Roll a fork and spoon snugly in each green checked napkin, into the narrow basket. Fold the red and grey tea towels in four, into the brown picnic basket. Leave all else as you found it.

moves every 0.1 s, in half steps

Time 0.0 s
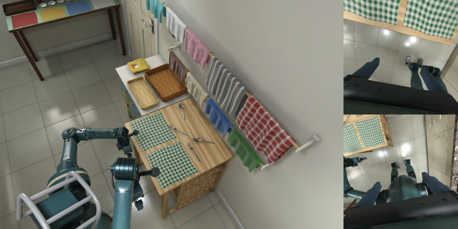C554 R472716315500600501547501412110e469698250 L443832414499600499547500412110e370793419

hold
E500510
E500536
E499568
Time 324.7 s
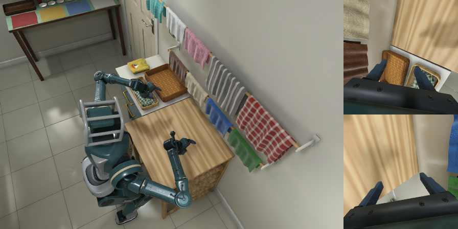C554 R541836426560573532564431534099e526814338 L487824525560573533436569466074e389802542

R538462506516500468497 L555470454516500468500
R538460508517500466500 L557470455516500468500
R538460506519500466500 L557470457519500466505
R537458505518500468500 L558468458519500466500
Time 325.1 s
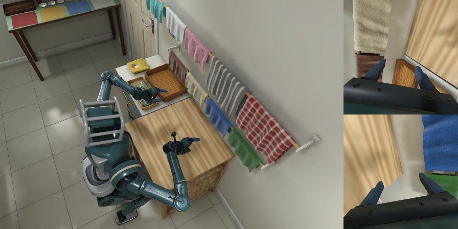C554 R549827427575551541545414524096e524814334 L499818516575552541455586476079e401802542

R535458504516500468497 L556468459518502468500
R535458504517500466500 L557468461516502468500
R534458506519500466500 L554468463517500466504e569508487
R532458506518500468500 L554468465519500466500e568508485
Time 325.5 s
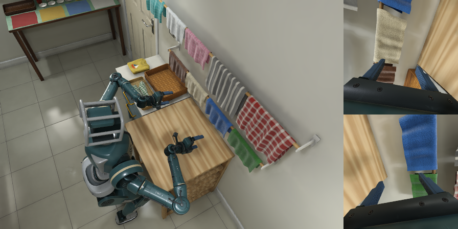C554 R556818429585526546523404512093e523816331 L511811507585527545477596487083e415804541

R532458506516500468497 L551468466519500466500e564508483
R530458505516500468500 L548468469518500468500e560512482
R528458506517500466500e498508495 L547466471518500468503e554514480
R528454506517500466500e500502496 L547464471516500468500e553514477
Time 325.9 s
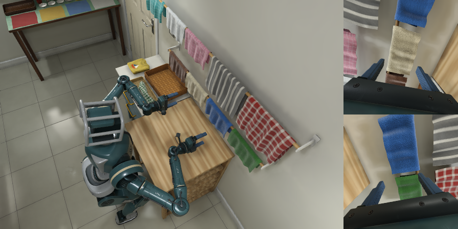C554 R563809430588499547499400500090e522818330 L522804501588500547500600500086e429806537

R527452508518500468500e500510504 L547462471516500468500e551510476
R527452508517500470500e502510505 L548462473518500468500e550508474
R527452508516500470500e503514514 L550460474518500468500e548506469
R527448508516500468500e504514517 L550458474516500470500e546504468
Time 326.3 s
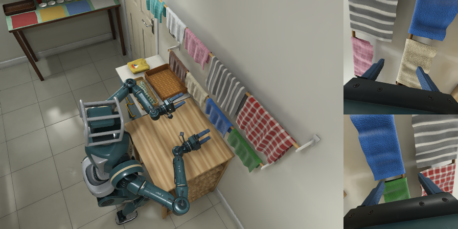C554 R568798431585474545477404488090e522820331 L533795495585473546523596513086e440808531

R527448508516500468500e505508510 L550458474516502470503e546502468
R525452507516500470500e506512519 L547460477518500468500e542502469
R521454508516500470500e506516524 L542462479518500468500
R517460506518500468500e507516526 L535466481516500468500
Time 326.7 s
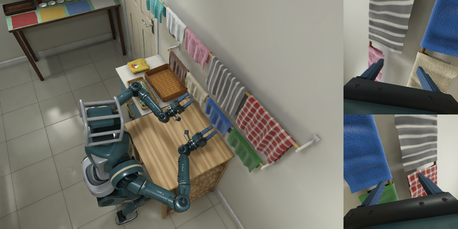C554 R574788433576450541456414477090e524823336 L542787490576449541545586524089e449809524

R514464503518500468500 L527470484516500470500
R508472501516500468500 L519478488517500470500
R502480501515500471500 L510484491517502472500
R500490500509500482500 L504492495511502483500
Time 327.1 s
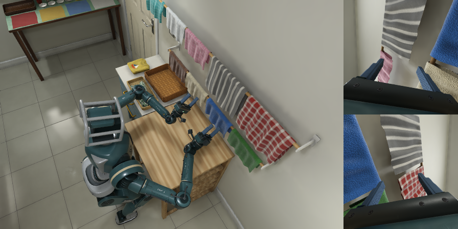C554 R575783433563430534439428467090e525826341 L546783488563430533562572533089e455810519

hold
R498500499501500498500
hold
hold
